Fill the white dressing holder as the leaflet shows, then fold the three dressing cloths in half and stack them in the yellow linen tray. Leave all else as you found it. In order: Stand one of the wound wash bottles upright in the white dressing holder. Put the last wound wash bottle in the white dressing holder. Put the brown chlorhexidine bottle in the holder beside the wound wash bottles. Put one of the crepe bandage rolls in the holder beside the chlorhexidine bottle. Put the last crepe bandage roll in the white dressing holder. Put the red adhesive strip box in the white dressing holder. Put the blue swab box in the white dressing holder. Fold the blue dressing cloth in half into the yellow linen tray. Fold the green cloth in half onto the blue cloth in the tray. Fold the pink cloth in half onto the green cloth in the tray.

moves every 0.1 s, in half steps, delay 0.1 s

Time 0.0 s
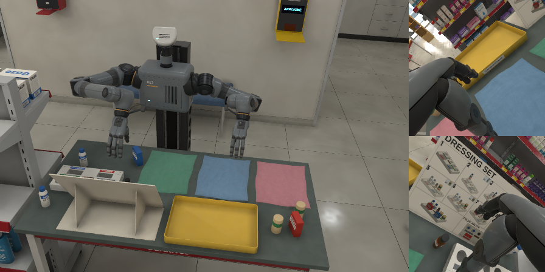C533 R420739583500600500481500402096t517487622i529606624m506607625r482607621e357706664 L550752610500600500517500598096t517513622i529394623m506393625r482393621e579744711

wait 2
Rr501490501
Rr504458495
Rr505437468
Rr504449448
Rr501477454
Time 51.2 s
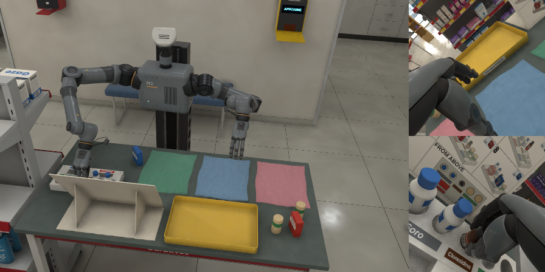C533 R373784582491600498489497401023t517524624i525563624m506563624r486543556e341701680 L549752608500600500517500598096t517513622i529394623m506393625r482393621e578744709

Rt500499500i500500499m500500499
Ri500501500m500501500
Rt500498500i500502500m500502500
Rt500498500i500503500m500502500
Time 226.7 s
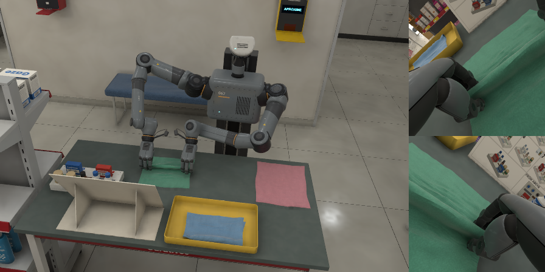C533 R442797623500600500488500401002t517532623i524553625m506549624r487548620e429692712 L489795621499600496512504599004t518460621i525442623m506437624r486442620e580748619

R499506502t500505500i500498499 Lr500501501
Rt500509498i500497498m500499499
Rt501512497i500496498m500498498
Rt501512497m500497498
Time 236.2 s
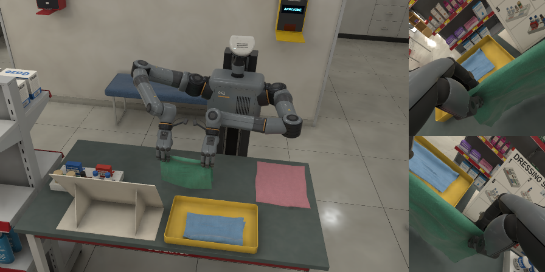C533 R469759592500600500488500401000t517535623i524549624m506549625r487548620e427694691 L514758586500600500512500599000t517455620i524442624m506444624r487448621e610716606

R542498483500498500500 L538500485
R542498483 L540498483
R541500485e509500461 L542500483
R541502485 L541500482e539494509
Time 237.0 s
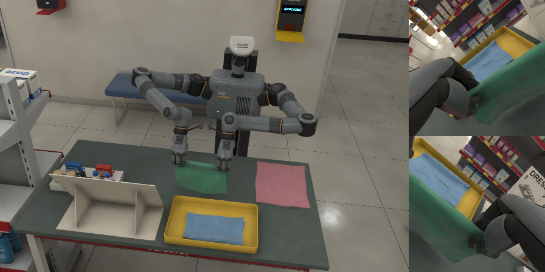C533 R487760584500600501489501401000t516535623i524549624m506549625r487548620e430697674 L532759579500600500512500599000t517455620i524442624m506444624r487448621e627716609

R538506482 L540508483
R540508483 L539508480
R541510482 L539510480
R539510480 L538510482
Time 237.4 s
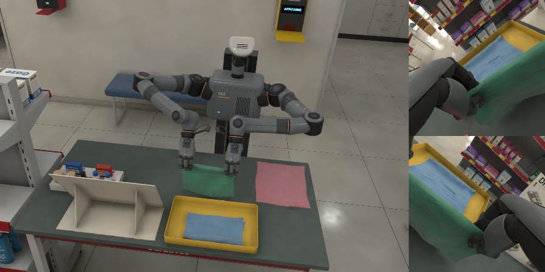C533 R495762580500600501489501401000t516535623i524549624m506549625r487548620e433699665 L540760575500600501512499599000t517455620i524442624m506444624r487448621e635716613

R538510479 L536510481
R532510474 L532510474
R525510469 L527512467
R516512464 L518512463
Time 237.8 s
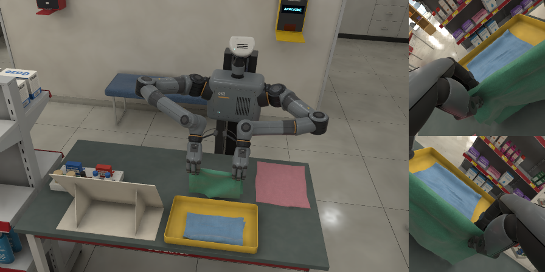C533 R503764575500600501489501401000t516535623i524549624m506549625r487548620e438701656 L548762570500600501512499599000t517455620i524442624m506444624r487448621e642717616

R506512461 L509510461e497496497
R500512459e516506477 L500512459
R497512459 L497510459497500500500
R495512459 L497512459
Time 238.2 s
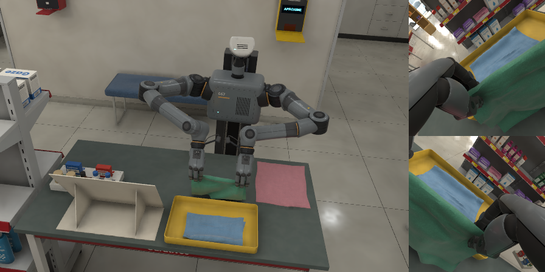C533 R505767567500600501489501401000t516535623i524549624m506549625r487548620e442703650 L550765561500600501511499599000t517455620i524442624m506444624r487448621e641716616

R495514459 L496516461
R496514458 L496516458
R496516461 L495516459
R495518462 L495518462
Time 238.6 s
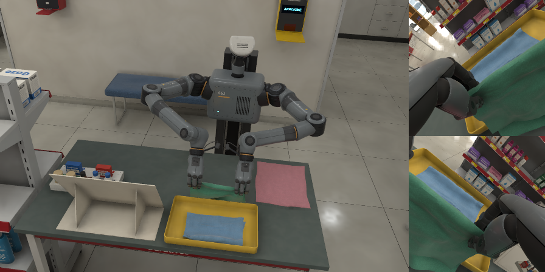C533 R504770558500600501489501401000t516535623i524549624m506549625r487548620e446705645 L549768552500600500512500599000t517455620i524442624m506444624r487448621e638718614

R496522463 L496520463
R496524463 L496524463
R495524465 L498524465
R495524465 L498524465
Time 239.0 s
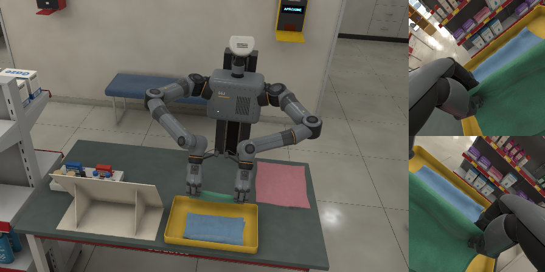C533 R503774549500600501489501401000t516535623i524549624m506549625r487548620e450709641 L548773544500600500512500599000t517455620i524442624m506444624r487448621e633721612

R495524465 L496524463
R495524465 L496524463
R498524465 L497524466
R498524465 L497526466
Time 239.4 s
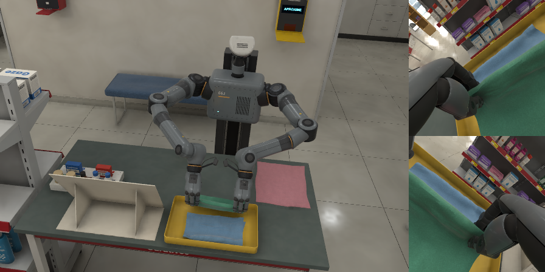C533 R502780541500600501489501401000t516535623i524549624m506549625r487548620e455713637 L547778536500600501512499599000t517455620i524442624m506444624r487448621e628724610

R496524463 L498524465
R495524465 L496524463
R495524465 L496524463e469506493
R496522463 L496522463e468506495
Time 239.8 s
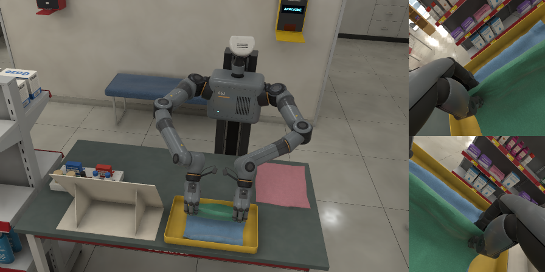C533 R502785533500600501489501401000t516535623i524549624m506549625r487548620e461718633 L547784528500600501512499599000t517455620i524442624m506444624r487448621e622727609

R496520463 L496518463e467508496
R495516468 L498516467e468510497
R497514475 L497512472e473506498
R498510480 L498508480e478504498
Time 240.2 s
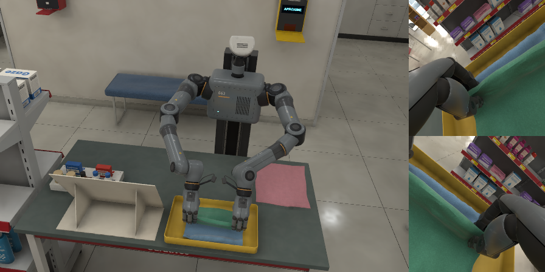C533 R501790526500600501489501401000t517535623i524549624m506549625r487548620e470722630 L546788520501600501512499599000t517455620i524442624m506444624r487448621e615728608

R499506486 L499504486497498500500e486502499
R499502492
L501500498
L500500500
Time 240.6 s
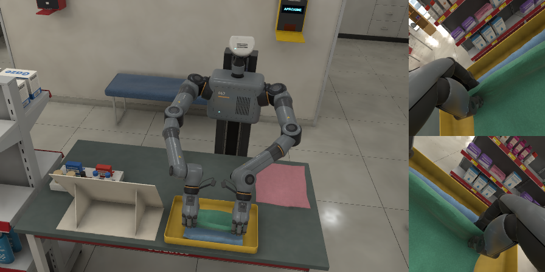C533 R500791522500600501489501401000t517535623i524549624m506549625r487548620e474724628 L545790517500600500511500599000t517455620i524442624m506444624r487448621e611729608

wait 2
L500500500
R500498497 L500498497
R498496493 L498498493
R496496492 L495496491
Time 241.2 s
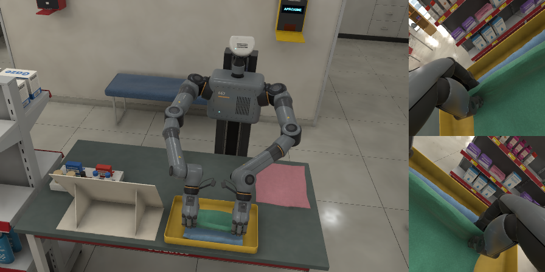C533 R500791522500600500489500401000t517535623i524549624m506549625r487548620e475724628 L545790517500600500511500599000t517455620i524442624m506444624r487448621e611729608

R495496491 L495496491
R496496492 L498496490
R498496493498500499500 L499496492
R498496493 L497498495
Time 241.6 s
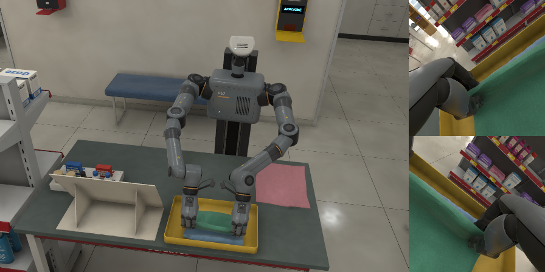C533 R499791520500600501489500401000t516535623i524549624m506549625r487548620e477725627 L544789514500600500511500599000t517455620i524442624m506444624r487448621e608729607

hold
L500500500
hold
hold
hold
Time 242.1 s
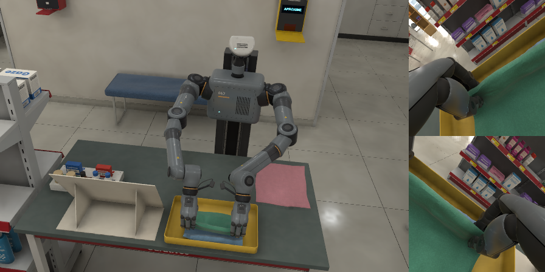C533 R499790519500600500489500401000t516535623i524549624m506549625r487548620e478725627 L544789514500600500511500599000t517455620i524442624m506444624r487448621e606729607

Rt503524490i499489495m500496496r500505501 Lt502486493i499511495m500503498r500496500
Rt501504497i501509500m500513500r499516502 Lt500507500i500496499m500491500r499488500
Rt500485500i502525501m500521500r498526502 Lt500524503i502484501m500482501r498478500
Rt500479501i502524501m500524501r498519500 Lt500529504i502481501m500481501r498483500
Rt500480502i502521500m500518500r499509499 L500498500
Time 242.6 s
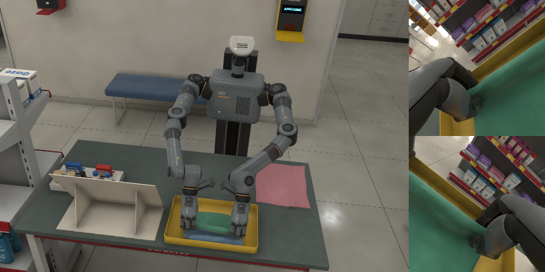C533 R499790519500600500489500401007t517535622i524558625m506560625r486563622e478725627 L544789514500600500511500599009t517462621i525437624m506436624r486436621e607729607

Rt500491500i501509499m500509499r499507499 Lt500510501i501494500r499494500
Rt500498500i500503499m500503499 Li500499500
hold
hold
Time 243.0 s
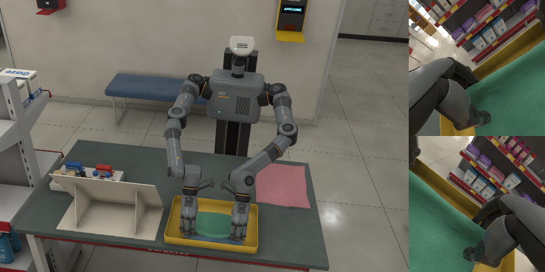C533 R499790519500600500489500401044t517517623i526577624m506577624r485576621e478725627 L544789514500600500511500599044t517484624i526423625m506423625r485424621e607729607

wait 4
R500498500
R500498500499502502500 L500498500
hold
R500496497497500500500 L500496497497502500500
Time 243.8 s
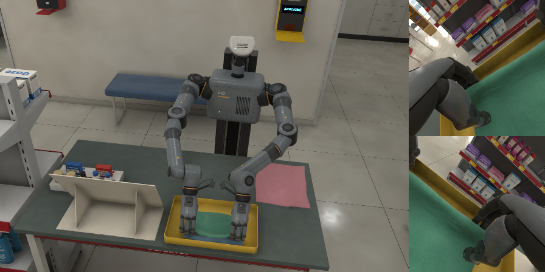C533 R499790519500600500489500401044t517517624i526577624m506577624r485577621e478724627 L544789514500600500511500599044t517484624i526423625m506423625r485423621e607729607

R500494497496500499500 L500496497496502502500
R500494497494500501500 L501494496496500502500
R500496497 L501492496494500501500
R501494496494500501500 L500492497
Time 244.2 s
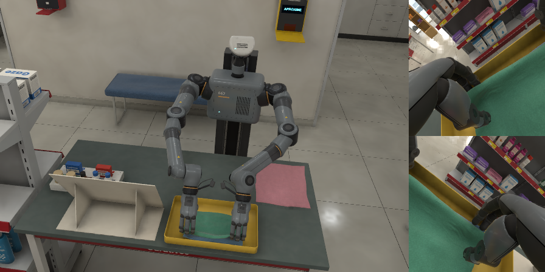C533 R499789518500600497488497401044t517517624i526577624m506577624r485577621e477724627 L544788513499600498512502599044t517484624i526423625m506423625r485423621e607729607

R501494496 L500496497497500500500
R500494497497500500500 L500496497496500502500
R500496497497500500500 L500496497
L501498498497500500500
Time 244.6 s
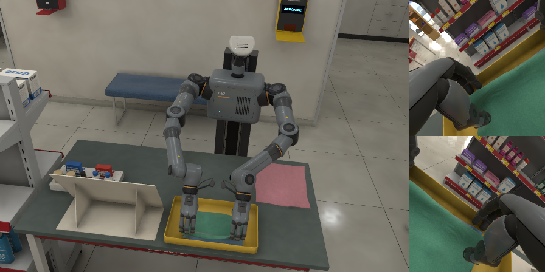C533 R499788517499600494488494401044t517517624i526577624m506577624r485577621e476724627 L544787512499600494512506599044t517484624i526423625m506423625r485423621e608729607

hold
hold
L499498502
R499498502t500499500i500501500m500501500r500501500 Lt500501500i500499500m500499500r500499500
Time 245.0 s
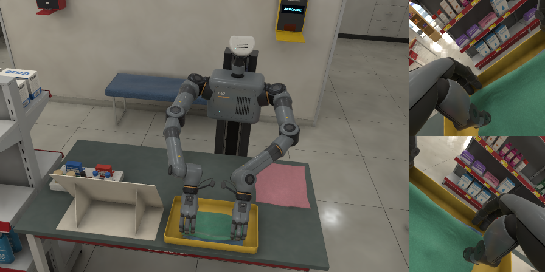C533 R499788517499600493488493401044t517517624i526577624m506577624r485577621e476724627 L544786512499600493512507599044t517484624i526423625m506423625r485423621e609729607

R499488502t500493500i501507500m500507500r499507500 L500488500t500506500i501494500m500493500r499493500
R500474503t500487500i501512500m500512500r499512500 L502474501t500512500i501488500m500488500r499488500
R502456504t500487500i501512500m500513500r499512500 L502456504t500513500i501487500m500487500r499487500
R502444507i501508500m500508500 L503442505m500492500
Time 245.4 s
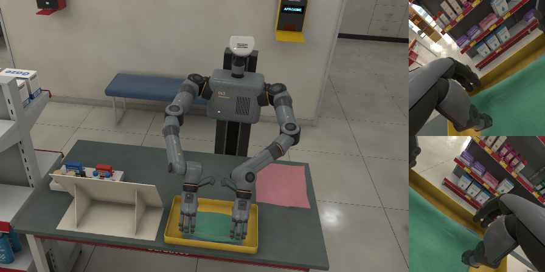C533 R499784517499600493488493401061t517508624i527586624m506586624r484586622e475722628 L544783512499600493512507599061t517492624i527415625m506414625r484414622e610728607

R516438518 L515436520
R536438535 L533438535501500498500e565466506
R553458552 L555460550503500500500e585472516
R566482562503500500500 L569484561e596482524
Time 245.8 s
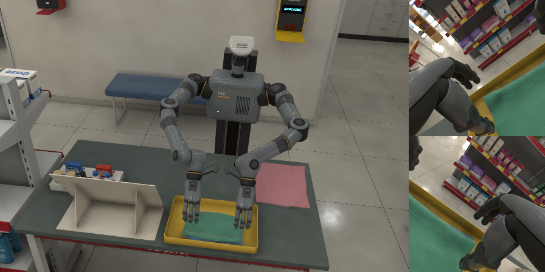C533 R504771523499600493488492401072t516502624i528591624m506591624r483591621e469714629 L549769517499600493512507599073t517498624i528409625m506409625r483409621e618722608

R572500564 L575502566503500500500
R575502564503500500500 L573504565
R572500564503500500500 L570502565503500500500
R570502565 L572502567
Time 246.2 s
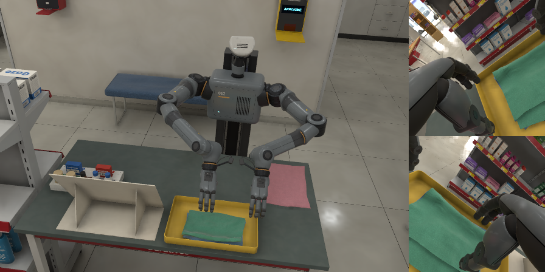C533 R520771537499600494488494401073t516502624i528591624m506591624r483591621e465709631 L565769531499600493512507599073t517498624i528409625m506409625r483408621e639719615

R570500565503500500500 L572504567504500498500
R573502565 L573504565e570472557
R572502564503500500500 L573504565
R572500564503500500500 L575504566504500501500
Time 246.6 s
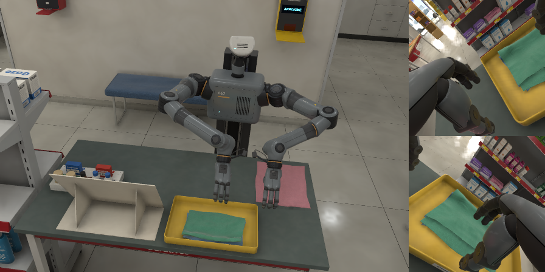C533 R535771551500600495488495401073t516502624i528591624m506591624r483591621e467706630 L581769545500600494512506599073t517498624i528409625m506409625r483408621e655715626

R572500564503500500500 L572502567
R572502564 L570502565503500500500
R570502565503498500500 L572502564
R569502564504500501500 L572500564
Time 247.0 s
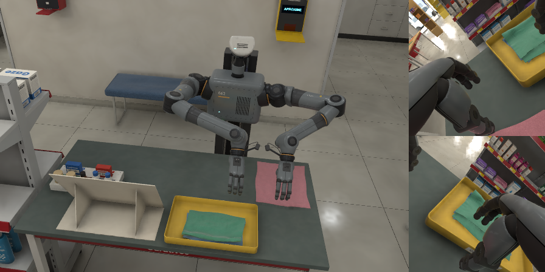C533 R551771565500600496488496401073t516502624i528591624m506591624r483591621e474704628 L597770559499600496512504599073t517498624i528409625m506409625r483408621e668707643

R572500564 L572500564503498500500
R573500565503500500500 L570502565
R569508567 L569508567503500500500
R564514568 L565514566
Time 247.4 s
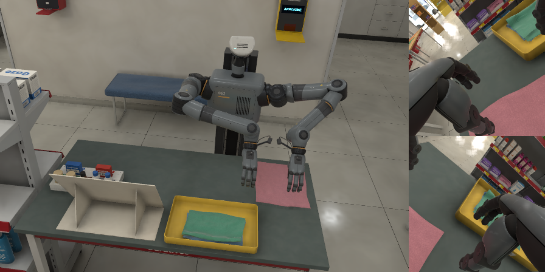C533 R567772579500600498488498401073t516502624i528591624m506591624r483591621e484703625 L612771573500600496511504599073t517498624i528409625m506409625r483408621e673696662

R548520555 L550518556
R533522542 L534522543
R523524535 L525524536e480458518
R523526535 L523526535503500500500e474450507
